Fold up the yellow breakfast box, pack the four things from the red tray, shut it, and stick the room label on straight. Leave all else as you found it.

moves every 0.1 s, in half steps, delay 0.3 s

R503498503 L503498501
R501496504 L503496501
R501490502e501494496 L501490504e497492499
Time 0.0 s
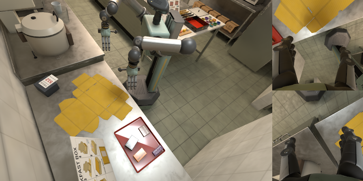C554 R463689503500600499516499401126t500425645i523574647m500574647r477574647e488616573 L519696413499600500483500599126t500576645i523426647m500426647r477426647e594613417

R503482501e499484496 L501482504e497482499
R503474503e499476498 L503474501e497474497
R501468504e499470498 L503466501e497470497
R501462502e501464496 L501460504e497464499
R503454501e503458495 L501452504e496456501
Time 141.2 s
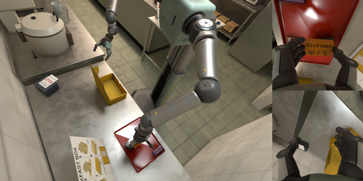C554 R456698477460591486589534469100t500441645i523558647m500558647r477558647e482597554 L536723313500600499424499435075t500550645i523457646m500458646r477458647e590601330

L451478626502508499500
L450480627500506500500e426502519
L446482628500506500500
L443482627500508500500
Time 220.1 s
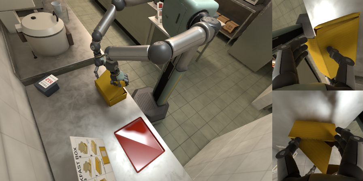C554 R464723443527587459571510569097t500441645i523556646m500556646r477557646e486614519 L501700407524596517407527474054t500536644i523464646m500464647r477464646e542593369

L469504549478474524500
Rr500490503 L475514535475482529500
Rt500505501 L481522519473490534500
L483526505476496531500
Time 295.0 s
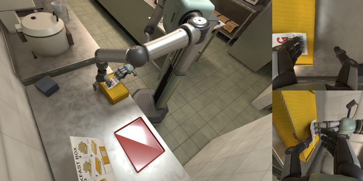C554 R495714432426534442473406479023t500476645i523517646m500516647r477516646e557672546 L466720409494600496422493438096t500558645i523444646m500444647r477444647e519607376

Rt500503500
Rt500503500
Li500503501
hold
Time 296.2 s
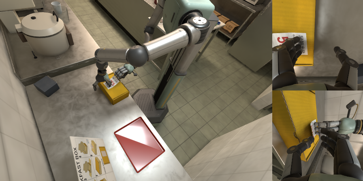C554 R496714432426534442473406479017t500481645i523517646m500516647r477516646e557672546 L466720409494600496422493438095t500558645i523444647m500444647r477444646e519607376

R545482543 L511476509i500499500m500501500
R546478546 L514492510i500498499m500502500r500499500
R543480543e514490539 L514510510
R531486532 L509526508
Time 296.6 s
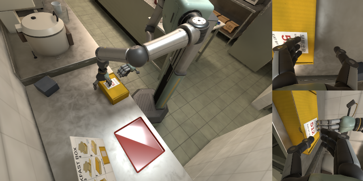C554 R502712438426535442473406479017t500481645i523517646m500516647r477516646e560672552 L467717410492600494422490438098t500558645i523446647m500442647r477445647e520605375

R517490522 L503530503
R509496510 L500520500
L502512499
L502500499
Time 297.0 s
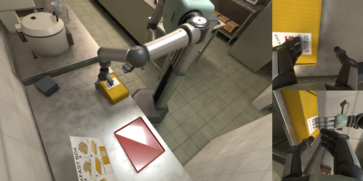C554 R510708446426535442473406479017t500481645i523517646m500516647r477516646e564670561 L469720412492599494422490438096t500558645i523444646m500443646r477444646e520606375

L504486499
L508476504m500501501
L513476508m500501500
L516494510
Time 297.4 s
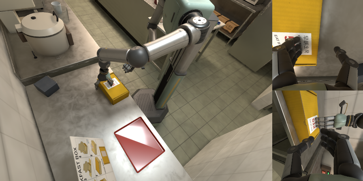C554 R510708447426535442473406479017t500481645i523517646m500516647r477516646e565670562 L469720411493600494422491438096t500558645i523444646m500443646r477444646e520607375

L514510510
L509524508m500499500
L503530503
L501520502
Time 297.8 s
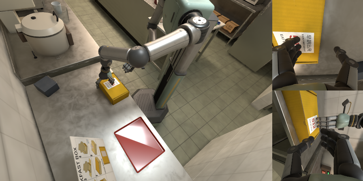C554 R511708447426534442473406479017t500481645i523517646m500516647r477516646e565670562 L471717413492599494422490438095t500558645i523444646m500445647r477444646e520605373

L503512501
L503500501
L503486501r500501501
L508476504
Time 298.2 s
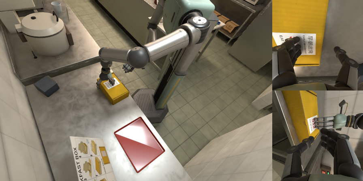C554 R511708447426534442473406479017t500481645i523517646m500516647r477516646e565670562 L471720413493600495422491438096t500558645i523444646m500444646r477443646e520607375

L513476508
L516492510
L516512510e496502508
L509526508
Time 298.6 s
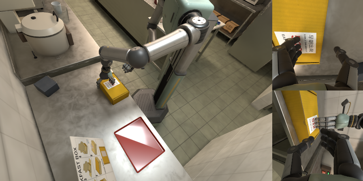C554 R510708447426535442473406479017t500481645i523517646m500516647r477516646e565670562 L472718414492600494422490438096t500558645i523444646m500444647r477444647e521606374

L501528504
L503518501
Lm500501500
hold
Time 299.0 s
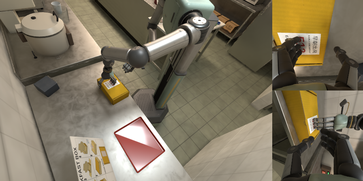C554 R511708447426534442473406479017t500481645i523517646m500516647r477516646e565670562 L474720416492599494422490438096t500558645i523444646m500443647r477444647e520606374

Lr500499500
hold
hold
L504498499i500499501
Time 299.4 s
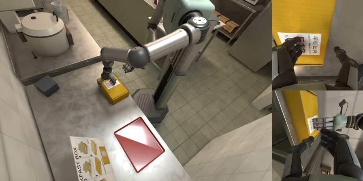C554 R511708447426534442473406479017t500481645i523517646m500516647r477516646e565670562 L474720416493600496422492438096t500558645i523445646m500444646r477445646e520607374

L504484499
L508476504
L511476509
L516494512i500501500
R503498501 L514512510
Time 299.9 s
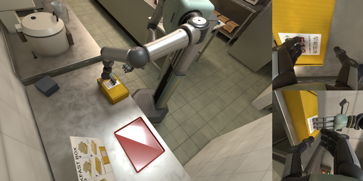C554 R510708447426534442473406479017t500481645i523517646m500516647r477516646e565670562 L474719416493600494422491438096t500558645i523443647m500444646r477444646e520606374

L508526506
L503530501
L503520501
L503514501
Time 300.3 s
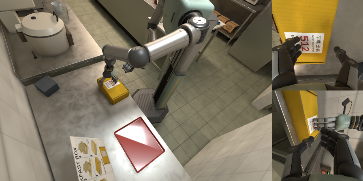C554 R511708447426534442473406479017t500481645i523517646m500516647r477516646e565670562 L477718418492599494422490438096t500558645i523444647m500444646r477444646e521606374

L503500501r500501501
L503486501
L508476504
L513476508
